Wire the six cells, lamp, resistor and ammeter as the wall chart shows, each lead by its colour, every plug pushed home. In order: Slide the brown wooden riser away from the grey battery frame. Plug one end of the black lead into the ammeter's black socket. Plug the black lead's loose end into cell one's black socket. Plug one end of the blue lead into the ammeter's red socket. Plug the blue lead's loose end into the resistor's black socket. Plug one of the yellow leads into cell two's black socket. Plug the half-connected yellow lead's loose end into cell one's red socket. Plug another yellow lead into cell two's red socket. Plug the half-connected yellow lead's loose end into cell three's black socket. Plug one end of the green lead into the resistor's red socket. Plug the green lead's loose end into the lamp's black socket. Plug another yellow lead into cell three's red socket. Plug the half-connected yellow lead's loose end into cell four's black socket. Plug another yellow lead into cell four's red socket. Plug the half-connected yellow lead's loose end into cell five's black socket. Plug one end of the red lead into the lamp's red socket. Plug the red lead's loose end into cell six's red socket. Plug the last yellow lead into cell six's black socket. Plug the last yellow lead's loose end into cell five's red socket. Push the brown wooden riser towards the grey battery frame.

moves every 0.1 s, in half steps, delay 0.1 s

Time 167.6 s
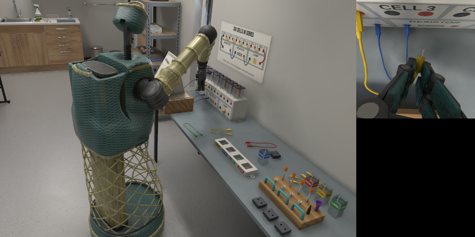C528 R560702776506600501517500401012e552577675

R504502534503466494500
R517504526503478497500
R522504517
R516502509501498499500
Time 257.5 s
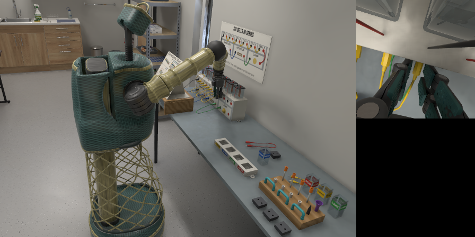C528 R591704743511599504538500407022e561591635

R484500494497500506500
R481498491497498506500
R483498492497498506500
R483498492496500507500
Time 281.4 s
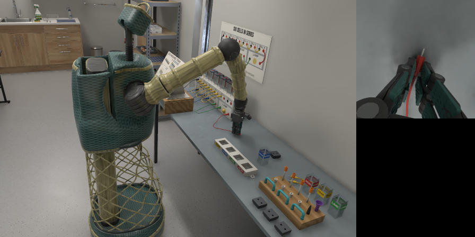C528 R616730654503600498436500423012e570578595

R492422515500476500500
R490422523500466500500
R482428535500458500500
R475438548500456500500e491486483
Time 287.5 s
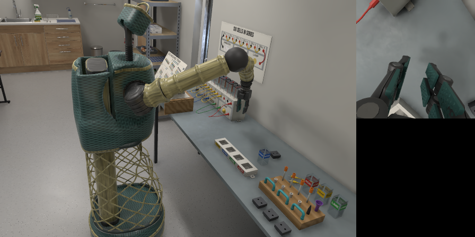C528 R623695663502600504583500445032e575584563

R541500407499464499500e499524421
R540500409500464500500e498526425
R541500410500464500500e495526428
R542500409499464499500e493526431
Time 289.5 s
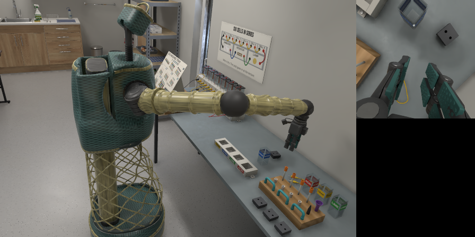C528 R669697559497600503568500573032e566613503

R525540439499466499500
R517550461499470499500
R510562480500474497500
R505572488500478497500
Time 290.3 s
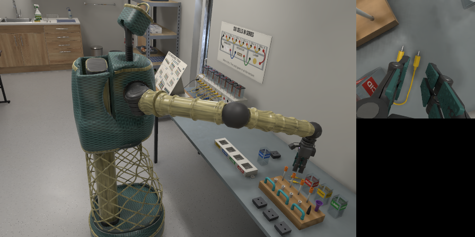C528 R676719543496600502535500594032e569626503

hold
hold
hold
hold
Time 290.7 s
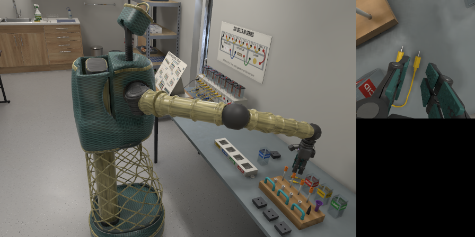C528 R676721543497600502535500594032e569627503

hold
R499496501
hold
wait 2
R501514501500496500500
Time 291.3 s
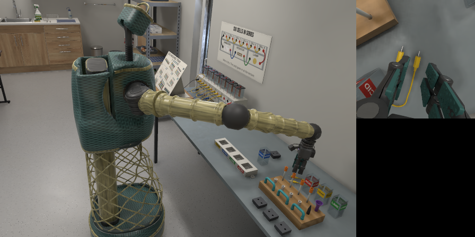C528 R676720543497600502535500594032e569627503

R507530501499492499500
R510540501499490499500
R510542501500492500500
R506536500500496500500
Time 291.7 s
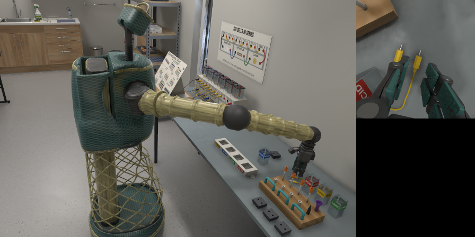C528 R678726543497600501530500595032e571630505

R501528501
R499526501499498499500
R501522501
R501512501
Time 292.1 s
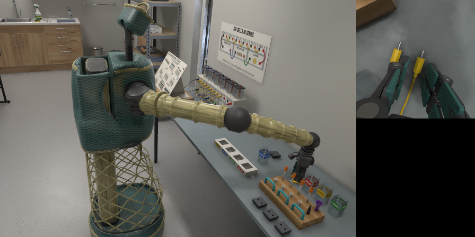C528 R678734543497600501528500596032e573633507

R500510500
R500510500501500501490
R500510500501500501490
R499510501501500501470
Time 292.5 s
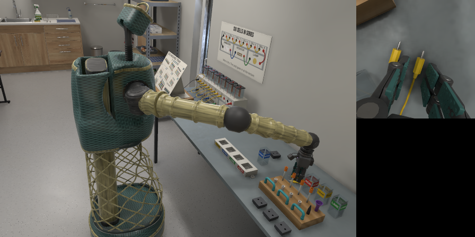C528 R678734543497600500528500596030e573633508

hold
hold
hold
hold
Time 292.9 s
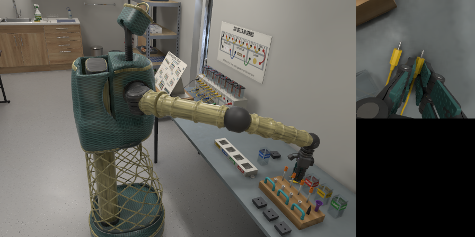C528 R679734542497600500528500596012e573633508

hold
R500478503e494496492
R499444501e491482486
R497412500e485464484
R494396497
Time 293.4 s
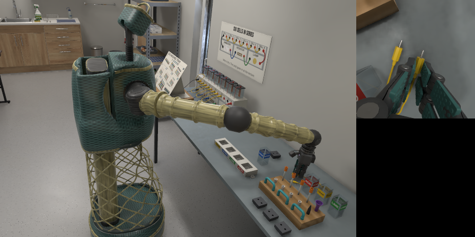C528 R679727543497600501528500596012e572632506

R493384499
R494376500499504501500
R490370505499508501500e480448490
R483368506500512500500e478452485
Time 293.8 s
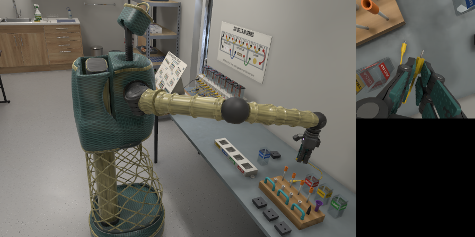C528 R677701542497600501530500595012e568620503

R478372507500516500500e475450486
R471374508500520503500e475450488
R467380513500526503500e474454487
R462384515499530501500
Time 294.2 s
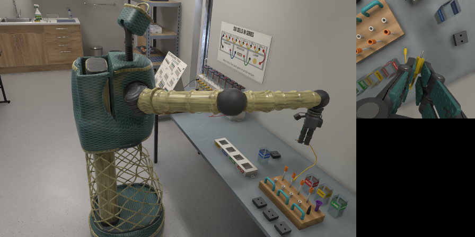C528 R672672544497600502543500590012e562609499

R455390516499532501500
R451394521501534501500
R446402532501536501500e471462487
R441410544499538501500e473464491
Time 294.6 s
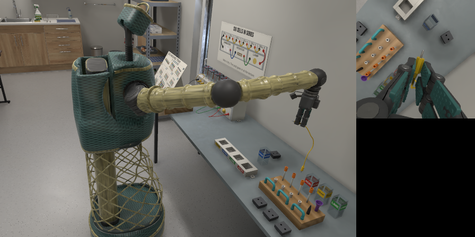C528 R662649547498600502564499577012e554599495

R436424558499540501500e473462494
R433438571500540503500e479464500
R433454582500538503500e483468504
R433470588501538501500
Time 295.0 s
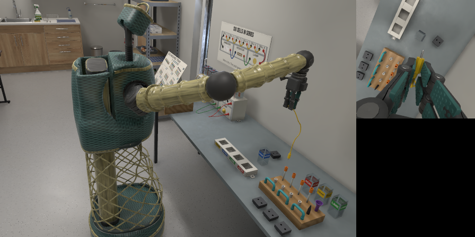C528 R648633560499600502584500554012e548591493

R432484595501536501500
R431494600501536501500
R431498605500534503500e500470524
R431498605500534503500e503470530
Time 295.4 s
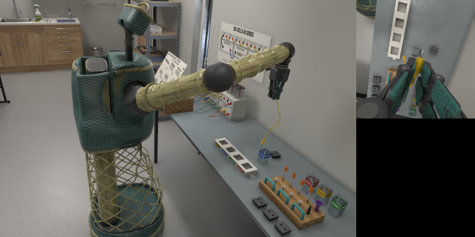C528 R633630581500600503596499529012e545583496

R433502604501534501500e502466534
R433500601501534501500e500462538
R431500602501534501500e502460542
R433500604501534501500e502458548
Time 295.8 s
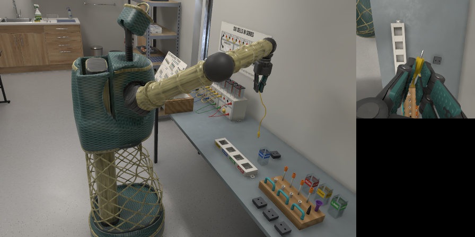C528 R618630602500600502600500504012e545575503

R434500602501534501500e501454555
R433500601501534501500e500452559
R431500602501534501500e497452565
R431500602501534501500e496452572
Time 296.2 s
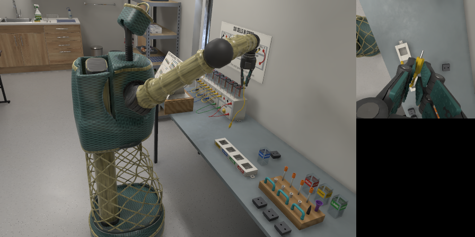C528 R604630624501600502598499478012e545565515

R434500602501534501500e494452575
R434500602501534501500e492452580
R431502602501534501500e490454585
R431500602501534501500e484454589
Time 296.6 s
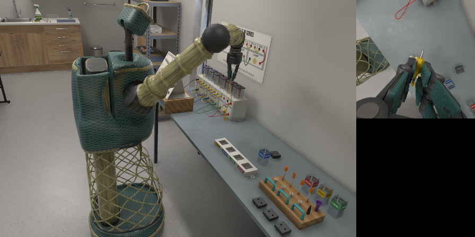C528 R589630646502600502589500454012e544554532

R431500602501534501500e482456591
R434500602501534501500e478458596
R434500602501534501500e473460598
R433500601501534501500e469464599
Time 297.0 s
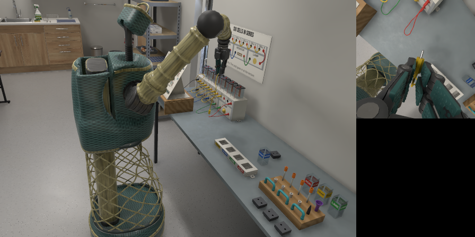C528 R574630668502600502574500433012e539544552

R433500601500534500500e465468601
R433500601500534500500e462472601
R435500598501532501500e461476597
R440502589501530501500e460482588
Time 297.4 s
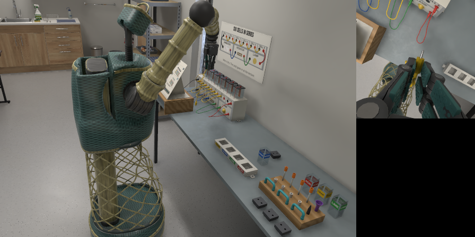C528 R560630690503600501554499416012e531536575

R452500570501524501500e468488568
R467500548501516501500e478492548
R484500523e490496523
Re499500504
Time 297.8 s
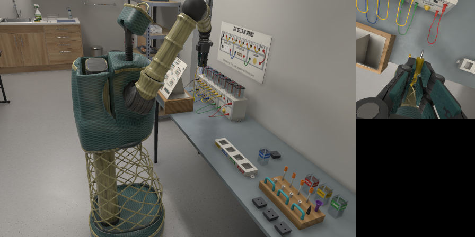C528 R550630704503600501540500409012e524533591

R500500500
hold
R499500501500502500500
hold
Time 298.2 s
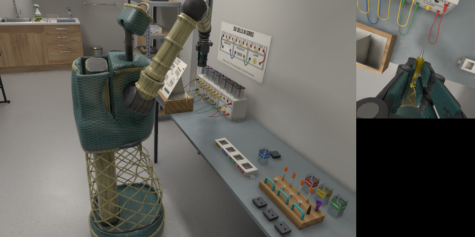C528 R550630704502600501540500408012e524533592

hold
R497518503500504500500
R496540507500512500500
R491564513500518500500e497506536
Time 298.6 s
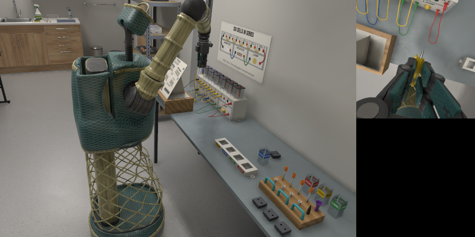C528 R550633704502600501537500407012e523533593

R488578516500522500500e498510544
R492582515500520500500e498510547
R495574512500516500500e501512544
R500566508501512499500e505512537
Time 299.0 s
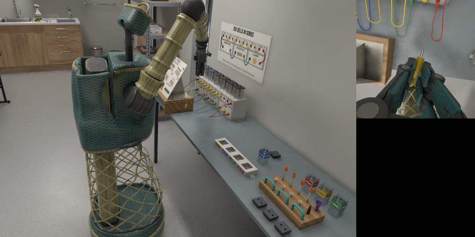C528 R548650707503600500523500403012e523535602

R503562508501506499500
R512558505
R523556505
R543550506500496500500
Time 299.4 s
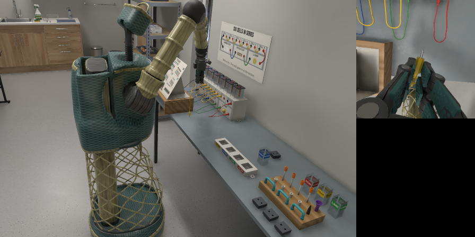C528 R550664709503600501519500402012e525538610

R560546509500492500500e550540516
R574544511500490500500e560548511
R587544511501488499500
R591548513501486499500
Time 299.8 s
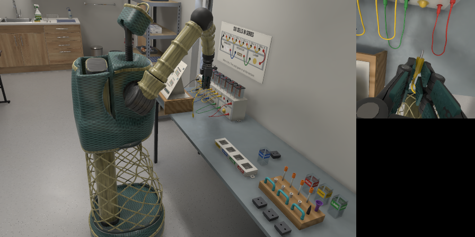C528 R564674711502600500525500403012e535547614

R588552513501486499500
R581562509501488499500e554560514
R572570504501490496500e552560515
R557570503501492496500
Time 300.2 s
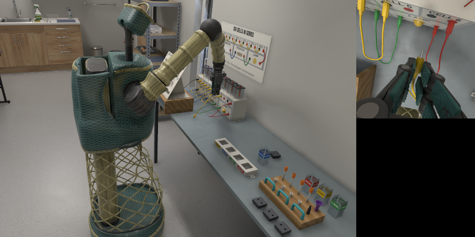C528 R583687713502600501534500406012e548560617

R541560505501494499500
R526550504
R516540504500498497500
R507522504
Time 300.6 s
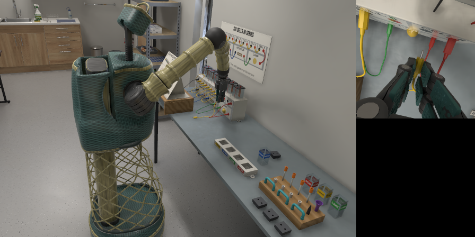C528 R591700714503600501538500407012e556571621

hold
hold
hold
hold
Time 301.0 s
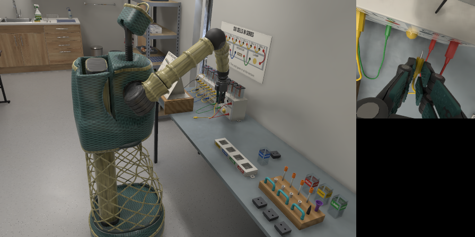C528 R592702715504600501538500408012e556572623

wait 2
R501500499
hold
R500500500
hold
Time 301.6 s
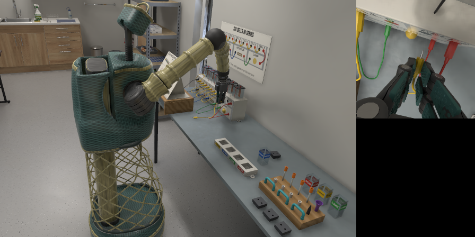C528 R592702714504600501538500408012e556573623

hold
R509500508
R516502515501502501500
R516502515
R516500512
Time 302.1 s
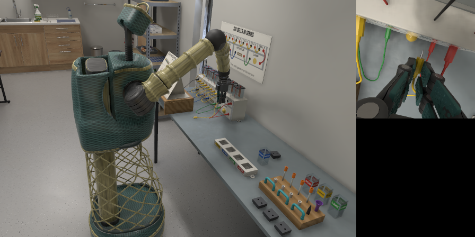C528 R594702716504600502538500407012e557574623

R513500506
R512500505
R513500506
R514500505
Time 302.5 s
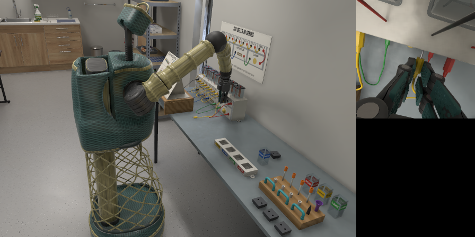C528 R597702718503600502538501407012e558576624

R516500506e508512500
R517498508e508514500
R520500508
R522500509
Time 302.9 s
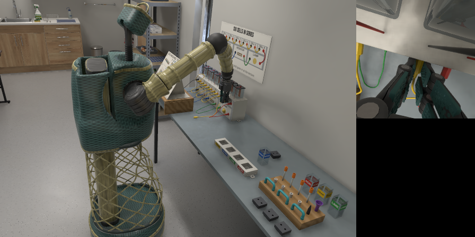C528 R600702719503600502538500407012e560579625

R517500508
R516500506
R510500504
R503500503
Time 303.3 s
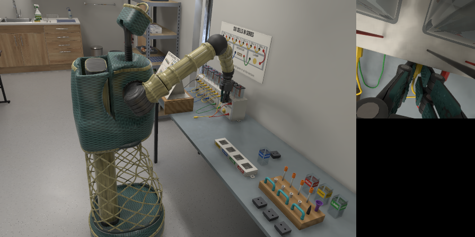C528 R601702719502600501538500407012e560581625

hold
hold
R501500501
R500500500500500497516
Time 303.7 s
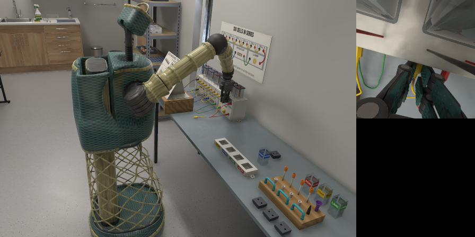C528 R601702719503600502538500407012e560580625

hold
hold
hold
hold
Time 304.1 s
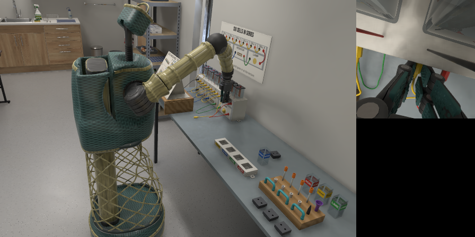C528 R601703719504600501538500407012e559579625

hold
R497496500
R493480499500498500500
R487464496500496500504
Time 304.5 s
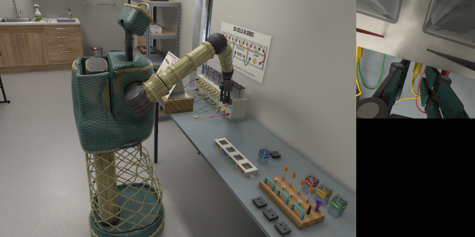C528 R601702719504600502538500407028e559579625

R483464495500488500500
R476472497500478500500
R470488497501464501500e510494474
R463496496501452501500e516502471
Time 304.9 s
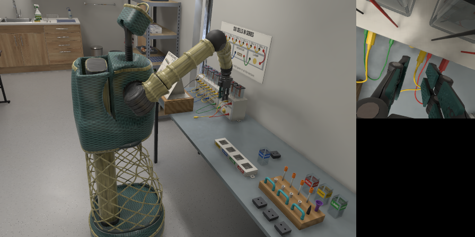C528 R597695719504600502546500411032e557574622

R456500498500444500500e516504474
R452498497500440500500e514504475
R452500497500438500500e514506475
R455500496500438500500e516510477
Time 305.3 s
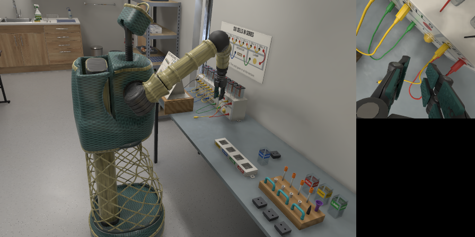C528 R587695718502600503578500438032e560574616

R452502497500438500500e517512478
R453502495500440500500e518514481
R456504495500440500500e518516481
R456508495500438500500
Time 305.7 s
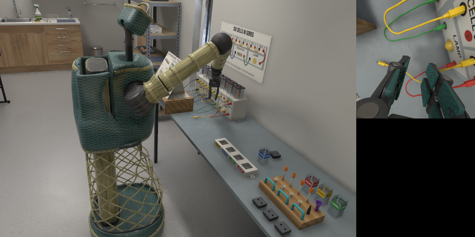C528 R577695717501600504598500481032e564576611

R457512494500438500500
R460514493500438500500
R459518492499438501500e522530488
R461522492499438501500e524534489
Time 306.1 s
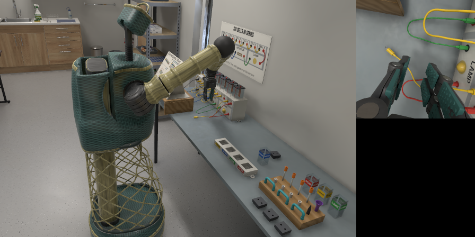C528 R568698716499600504596500529032e567580608

R464526492500438500500e521532492
R466528490500440500500e520532493
R464530489500440500500e518532495
R467532489500438500500e518532495
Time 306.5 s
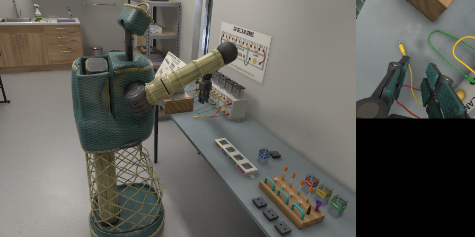C528 R559703714497600502572500570032e572587607

R467532489500438500500e517532499
R468534490500440500500e514532502
R473538491500448500500e513532504
R477542493500458500500
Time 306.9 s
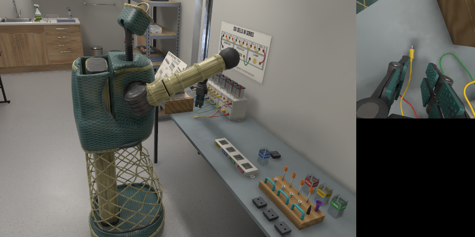C528 R552711711497600501532500595032e575594607

R486540495500474500500
R493536496500488500500
R499520499
R500506500
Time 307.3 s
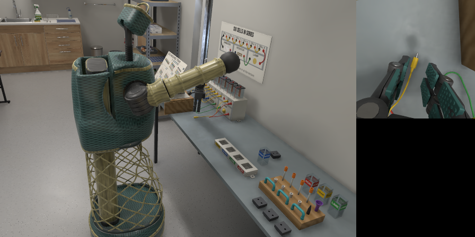C528 R549720710497600500510501599032e577600609

hold
hold
R503506500500502494500
R507512498499502489500
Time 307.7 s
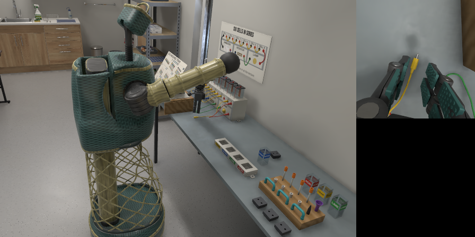C528 R549721710497600500511500599032e577600609

R507518498499504483500e483482528
R508522497498506479500e478480536
R508526497498506479500
R510526498498506482500
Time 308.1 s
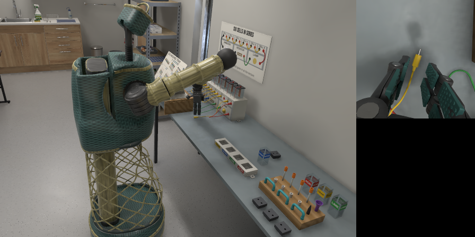C528 R551725709511599498514500599032e573597615

R507526498497504486500
R503528497498502490500
R501530499
R500526500e505518510
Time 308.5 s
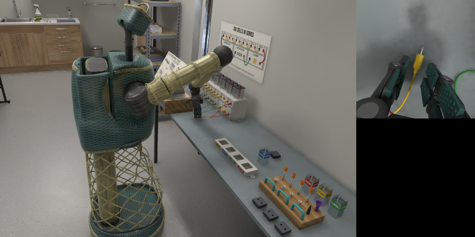C528 R552731709520598497516500599032e569595623

R500516500
hold
hold
R500504500500500500468
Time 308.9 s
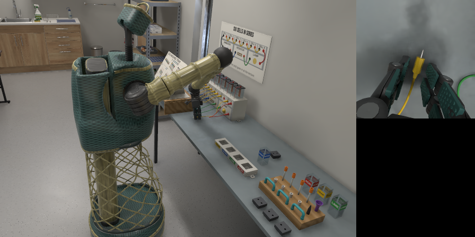C528 R552734709520598497516500599032e570597625

hold
hold
hold
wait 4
R501476501
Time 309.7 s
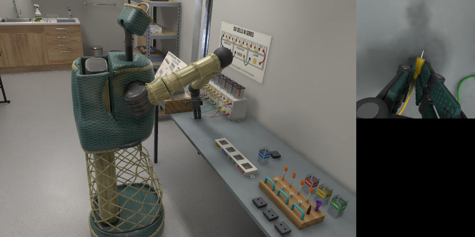C528 R552734709520598497516500599012e570597625

R501450501500504500500
R503440503501514501500e496470478
R506448503500526503500e499480480
R516460506500542506500e498486490
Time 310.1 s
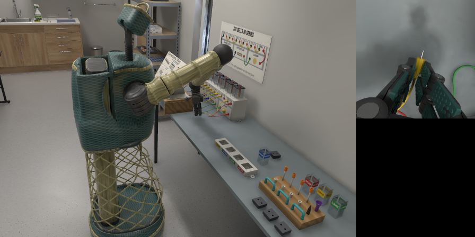C528 R552725709519598496521499598012e569592622

R520470510500556506500e500494494
R523472510502562504500e500496494
R524472509504564504500
R524470509506566505500
